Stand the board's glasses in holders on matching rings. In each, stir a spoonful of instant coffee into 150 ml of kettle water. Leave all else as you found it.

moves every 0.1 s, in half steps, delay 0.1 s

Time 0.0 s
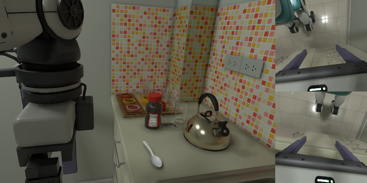C518 R472562303500600500478500598128e441508236 L421567387500600500478500598128e353516415

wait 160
R500496500 L500496500
R500486500e500486500 L500486500e500486500
R500474500e500472500 L500474500e500472500
R500464500e500462500 L500464500e500462500
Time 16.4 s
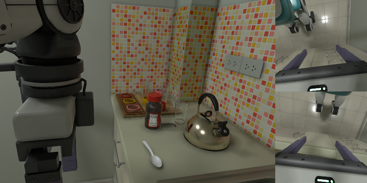C518 R472559303500600500478500598128e441507236 L421565387500600500478500598128e353514415

R500456500e500460500 L500456500e499458498
R500448500e499458503 L500448500e501456497
R500454500e499458503 L500454500e502458499
R500458500e500458500 L500458500e500458500
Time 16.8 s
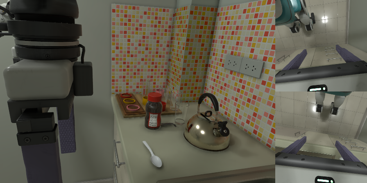C518 R472549303500600500478500598128e441498236 L421554387500600500478500598128e353505414

R500460500e500458500 L500460500e500458500
R500460500e500460500 L500458500e500458500
R500460500e500460500 L500460500e500460500
R500462500e500460500 L500462500e500462500
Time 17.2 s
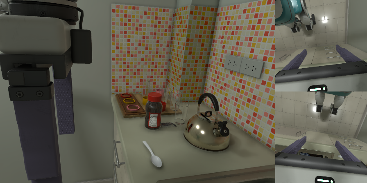C518 R472540303500600500478500598128e441488236 L421545387500600500478500598128e353496414

R500462500e500460500 L500462500e500462500
R500462500e500460500 L500462500e500460500
R500458500e500460500 L500460500e500460500
R500460500e502460499 L500460500e500460500
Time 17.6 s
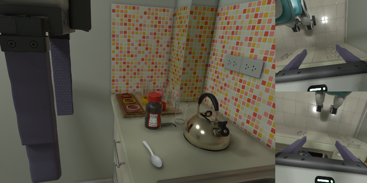C518 R472532303500600500478500598128e441479236 L421537387500600500478500598128e353487414

R500460500e502460499 L500460500e500460500
R500462500e500460500 L500462500e500460500
R500462500e500460500 L500462500e500460500
R500466500e501460497 L500466500e501462502
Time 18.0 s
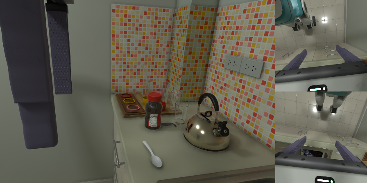C518 R472522303500600500478500598128e441470236 L421527387500600500478500598128e353478414

R500476500e503466497 L500476500e500468504
R500488500e501482497 L500488500
hold
hold
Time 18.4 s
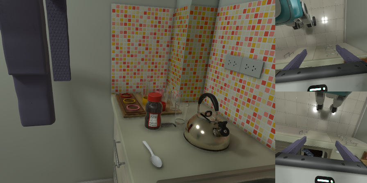C518 R472518303500600500478500598128e441463236 L421523387500600500478500598128e353471415

R500498500
hold
hold
hold
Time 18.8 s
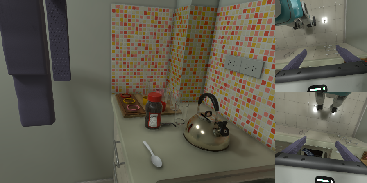C518 R472517303500600500478500598128e441464236 L421523387500600500478500598128e353471415

hold
hold
L501510491490500502500
L500522483477500502500
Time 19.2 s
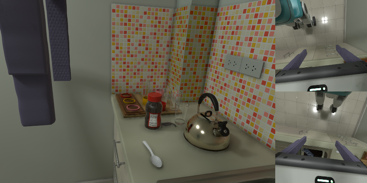C518 R472517303500600500478500598128e441464236 L421523386500600499478501598128e353471415

L500538472460498502500
L500552460443498502500
L498564449429496503500
L498566449422492501500
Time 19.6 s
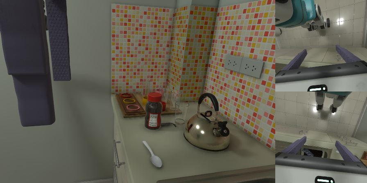C518 R472517303500600500478500598128e441464236 L421533379499593464477535591128e352484423

L499560458430488501500
L501552463441486503500
L505550466446484503500e482680485
L516558464440476505500e466668459
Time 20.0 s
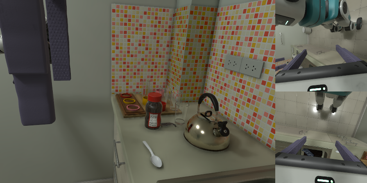C518 R472517303500600500478500598128e441464236 L421546369503563422469575559128e349524431

L531564458433466508500e457658435
L550556451428464514500e465642423
L563542447429466520500
L566524448431470528500
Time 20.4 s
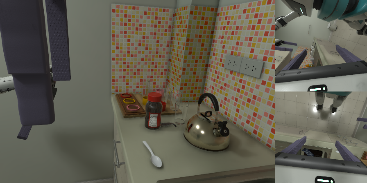C518 R472517303500600500478500598128e441463236 L428557361520523405456589512128e342559418

L559510452434478535500
L543498461438490545500
L528488472442500551500
L513482482444508557500
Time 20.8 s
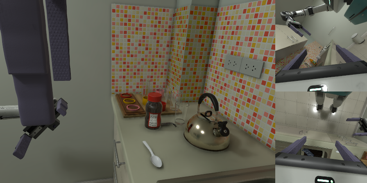C518 R472517303500600500478500598128e441463236 L441560350536477410432560458128e342576404

L501480491446516561500
L498480494446522561500
L500482496445524559500e493496503
L504486499445524559500
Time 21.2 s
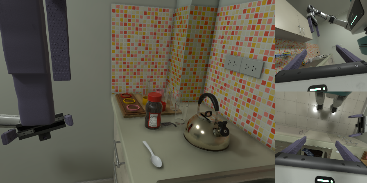C518 R472517303500600500478500598128e441463236 L442556348540458419411503455128e340578401

L506490500444526557500
L506492500444528555500
L507494502441530554500
L507496502440530552500
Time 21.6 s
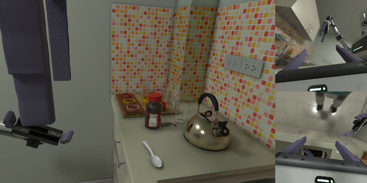C518 R472517303500600500478500598128e441464236 L443554347546443432415449485128e339578401

L509500501440530550500
L511502500438532546500
L511504502438534545500e501506491
L511506502437534543500e502504493
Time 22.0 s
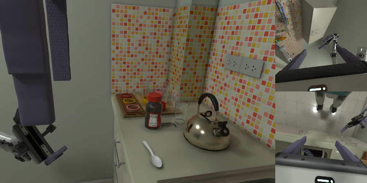C518 R472517303500600500478500598128e441464236 L445554348555433449442426535128e337580398

L513508501436536541500e500508487
L515510501435536537500e500512483
L515510499432536536500e500512483
L515512499431536532500
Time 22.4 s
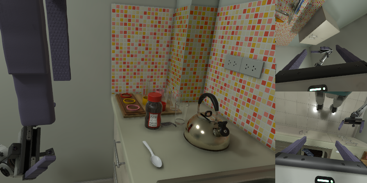C518 R472517303500600500478500598128e441463236 L449556348564430468480444581128e338581395

L516514498432536530500
L518514496431536528500
L518514496429536527500
L519516493428538525500
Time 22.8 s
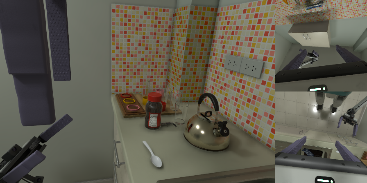C518 R472517303500600500478500598128e441464236 L452559347573433486514495599128e338584391

L520518490427538523500
L522518490429536522500
L521518488429536520500
L522520485426538519500
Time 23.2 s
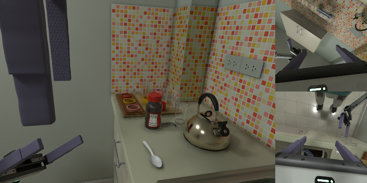C518 R472517303500600500478500598128e441464236 L457563345582443499536551578128e339587386

L524522485426538519500e514506497
L523522481428538518500
L522522479428538518500
L523524475429538520500
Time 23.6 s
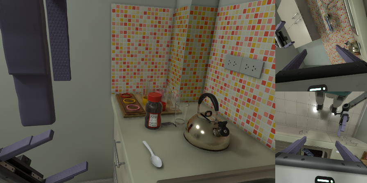C518 R472517303500600500478500598128e441464236 L462568341590456503542588524128e342589385

L521524471429538520500
L519524470427536523500
L518526468428538525500
L513526467429538527500
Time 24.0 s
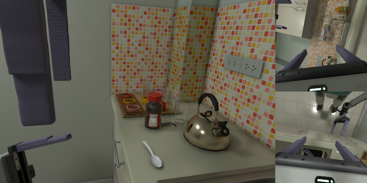C518 R472517303500600500478500598128e441464236 L467573335596472497525589462128e343589384

L509526467431536528500e511490524
L505522468439534525500e512490526
L503518473449528523500e506492521
L502514482464520518500
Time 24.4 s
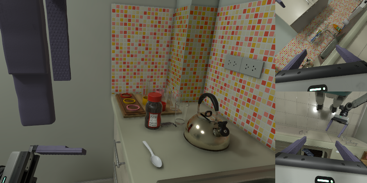C518 R472517303500600500478500598128e441463236 L468578328597486481493560420128e345588389

L500508489478512510500
L500504496491506505500
hold
L500500500500500500500
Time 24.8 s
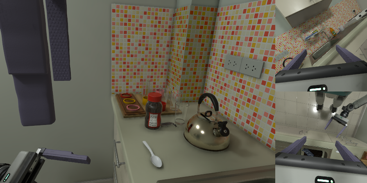C518 R472517303500600500478500598128e441464236 L469580326596490475482547413128e346587391

hold
hold
hold
B500500503
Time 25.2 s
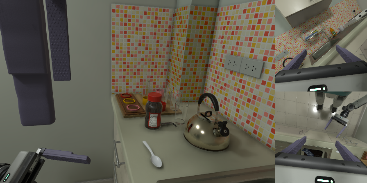C518 R472517303500600500478500598128e441464236 L469580326596490475482547413128e346587391

B500500509
B501500516
B502500524
R501500502 L499500503 B502500532
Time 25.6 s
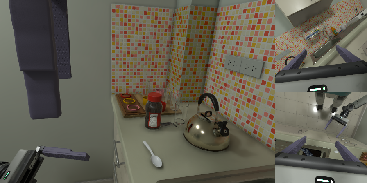C518 R472517306500600500476500597128e443464238 L468580328597490477484547413128e344587391

B502500539
B503500545
B503500552
B503500558
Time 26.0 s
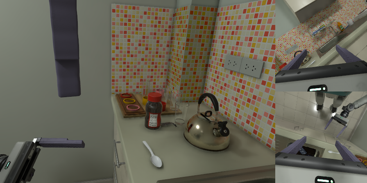C518 R470517321500600500463500593128e450464248 L463580343599490491496547412128e333586388

R499500503 B503500563
B504501567
B504501571
L501500502500498500500 B504500575
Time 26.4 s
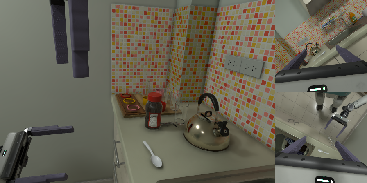C518 R464517343500600500445500583128e458464267 L452580363599490511514547413128e317586381

B504500578
B505500579
B505500580
B505500581
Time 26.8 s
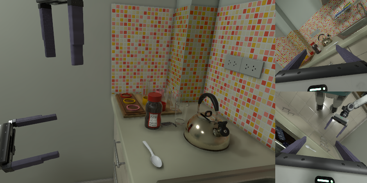C518 R450517367500600500426500567128e464464291 L435580383593490535535547419128e299587368

B504501581
B504501579
B505500577
B505500575
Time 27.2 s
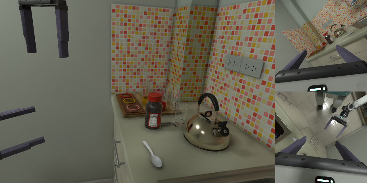C518 R431517387500600500412500547128e463464317 L412580399582490557554547430128e284587351

L500500500 B504500572
B503500568
B503500563
B503501557
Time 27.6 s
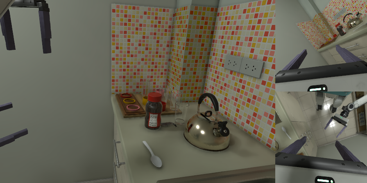C518 R411517400500600500404500527128e457464340 L389580408567490574568547444128e275587332

B503500551
R500500500 L502500499 B503500546
B503500539
R502500499 B502500532
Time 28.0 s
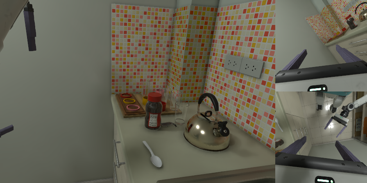C518 R396517406500600500401500513128e449464355 L374580411556490582576547454128e271587318

B501500524
B501500517
R502500499 L503500501500502500500 B501500509
L503500501 B502500502
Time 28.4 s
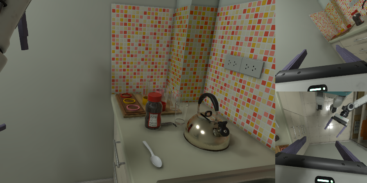C518 R388517409500600500400500505128e445464362 L365580411549490586579547460128e270587311

B506500496
B514500491
B523500487
B532500483
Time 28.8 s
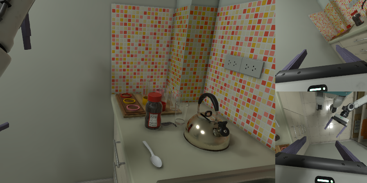C518 R390517413500600500400500506128e446464364 L367580416551490585578547459128e270587315

B539499479
R503500501 B545499476
B551499473
B556498469
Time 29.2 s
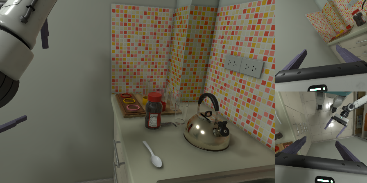C518 R399517429500600500401500513128e451464376 L377580434557490582575547453128e273587338

B561498467
B564498465
B566498463
B568498463
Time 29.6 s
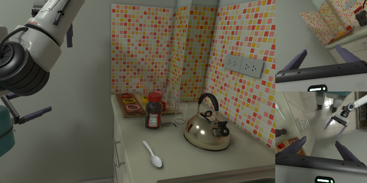C518 R415517453500600500403500523128e461464394 L393580460565490575570547446128e279587374

L502500499 B568497463
B568497463
B566498463
B564498464
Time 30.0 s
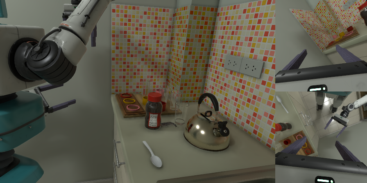C518 R436517477500600500406500535128e474464413 L415580486573490567563547438128e292587414

B561498466
B557498469
B551499472
B545499475
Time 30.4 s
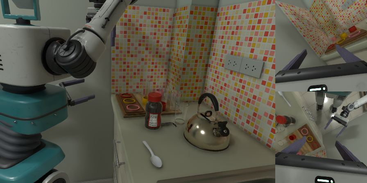C518 R456517496500600500410500544128e488464428 L437580507580490559556547432128e307587449

B538499479
R499500498 B531499483
R497500499 L497500499 B524500487
B517500491
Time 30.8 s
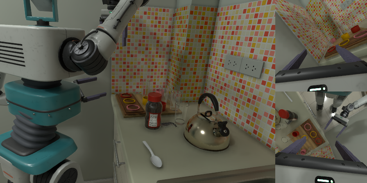C518 R469517506500600500413500550128e498464438 L451580519584490554552547428128e319587471

B508500496
hold
hold
hold
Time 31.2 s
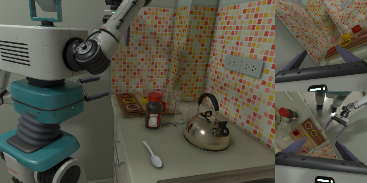C518 R472517508500600500414500551128e500464440 L453580521584490553551547428128e322587476

L501500502
hold
hold
hold
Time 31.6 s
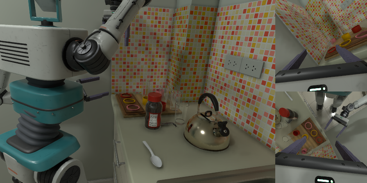C518 R472517508500600500414500550128e500464440 L453580521584490553551547428128e321587476

hold
hold
hold
hold
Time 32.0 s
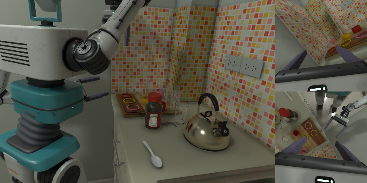C518 R472517508500600500414500550128e500464440 L453580521584490553551547428128e321587476

hold
hold
hold
hold
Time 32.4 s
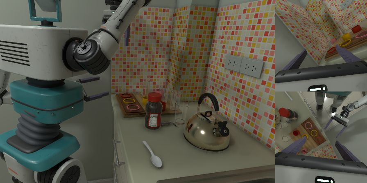C518 R472517508500600500414500550128e500464440 L453580521584490553551547428128e321587476

hold
hold
hold
hold
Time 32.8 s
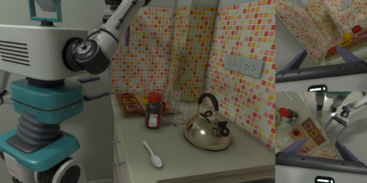C518 R472517508500600500414500550128e500464440 L453580521584490553551547428128e321587476

hold
hold
hold
hold
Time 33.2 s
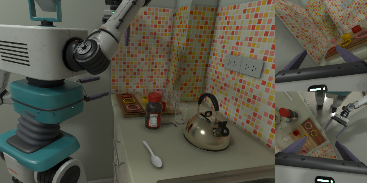C518 R472517508500600500414500550128e500464440 L453580521584490553551547428128e321587476

hold
hold
hold
hold
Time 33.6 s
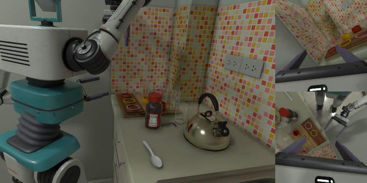C518 R472517508500600500414500550128e500464440 L453580521584490553551547428128e321587476

hold
hold
hold
hold
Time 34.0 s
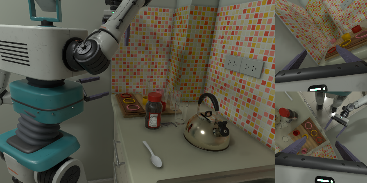C518 R472517508500600500414500550128e500464440 L453580521584490553551547428128e321587476

hold
hold
hold
hold
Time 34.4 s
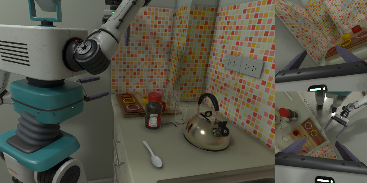C518 R472517508500600500414500550128e500464440 L453580521584490553551547428128e321587476

hold
hold
hold
hold
